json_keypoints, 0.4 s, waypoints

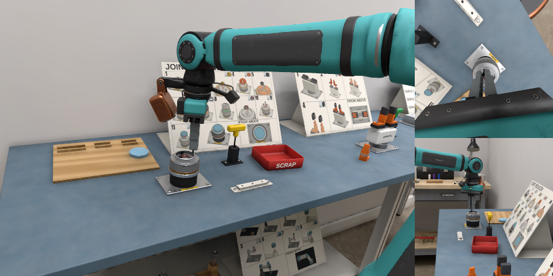R 474 132 964, 0 0 -100, -81 59 0, 6. Camera -116 491 1258, 77 -52 -37, -53 -84 8
{"arm": {"points": [474.8, 131.5, 1084.2, 485.0, 123.9, 964.2, 463.5, 139.5, 964.3]}}

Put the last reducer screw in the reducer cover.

{"arm": {"points": [476.3, 133.4, 1079.4, 484.0, 128.0, 959.3, 467.6, 139.9, 959.4]}}
